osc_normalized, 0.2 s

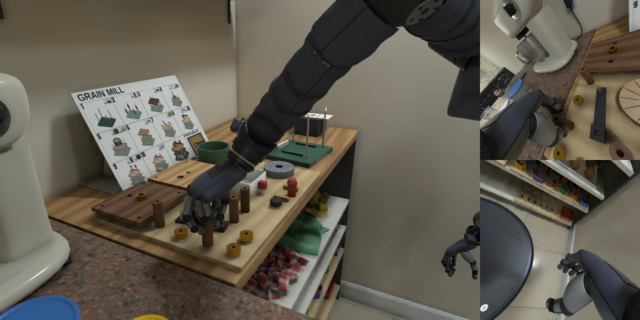R 96 -290 488, -37 0 -93, 93 0 -37, 60, tips 15 9 125, 21 84 126, 4 85 125, -12 85 122, -28 87 109. L 326 629 959, 2 5 -100, -34 -94 -5, 13, tips 15 -34 124, 24 -61 125, 6 -63 125, -10 -41 58, -21 -40 52. Camera -155 956 1308, 71 -61 -35, -65 -76 -1

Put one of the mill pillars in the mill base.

[0.000, 0.000, 0.000, 0.000, 0.000, 0.000, -0.25, 0.000, 0.000, 0.000, 0.000, 0.000, 0.000, 0.000, 0.000, 0.000, 0.000, 0.000, 0.000, 0.000, 0.000, 0.000, -0.001, 0.002, 0.092, 0.000, 0.000, 0.000, 1.00, 0.000, 0.000, 0.000, 0.000, 0.000, 0.000, 0.000, 0.000, 0.000, 0.000, 0.000, 0.000, 0.000, 0.000, 0.000]
